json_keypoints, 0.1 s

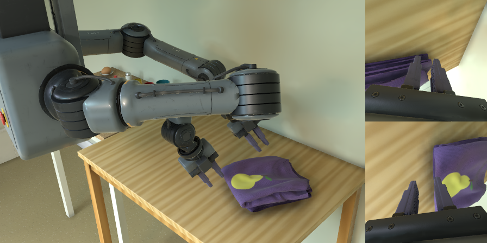R 384 -208 81, 49 -4 -87, 87 -12 49, 32. L 617 -149 75, 42 -41 -81, 86 -12 50, 22. Base. Camera -162 -980 777, 45 76 -47, 85 -53 -5
{"right": {"points": [325.4, -202.7, 185.6, 361.2, -204.8, 68.2, 406.1, -210.9, 93.5]}, "left": {"points": [567.3, -100.0, 172.0, 635.3, -151.3, 85.0, 599.3, -146.4, 64.0]}, "base": [0.0, 0.0, 0.000]}

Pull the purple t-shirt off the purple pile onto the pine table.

{"right": {"points": [317.6, -228.5, 189.7, 353.3, -228.8, 72.3, 398.3, -234.9, 97.5]}, "base": [0.0, 0.1, 0.000]}
